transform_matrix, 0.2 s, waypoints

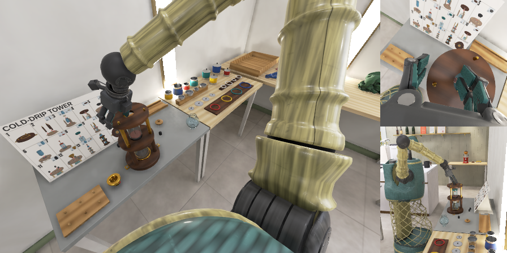R 630 -113 315, 46 19 -87, 38 -92 0, 72. Camera 114 -53 669, 56 -47 -68, -64 -77 0
matrix: 0.801 0.381 0.462 0.630 0.328 -0.925 0.193 -0.113 0.501 -0.003 -0.866 0.315; gripper: 0.072

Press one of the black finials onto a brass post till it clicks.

matrix: 0.806 0.376 0.457 0.633 0.324 -0.927 0.191 -0.113 0.496 -0.006 -0.868 0.337
